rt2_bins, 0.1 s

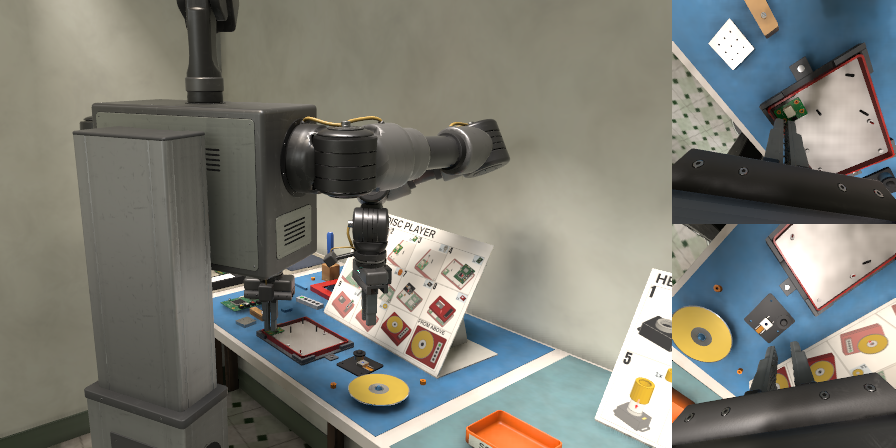R 320 -202 101, 0 0 -100, 76 65 0, 20. L 310 44 37, 0 0 -100, 34 -94 0, 4. Base. Camera -797 -669 622, 87 43 -25, 44 -90 1

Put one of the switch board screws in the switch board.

0 128 128 128 128 128 128 209 128 128 127 128 128 128 254 128 128 128
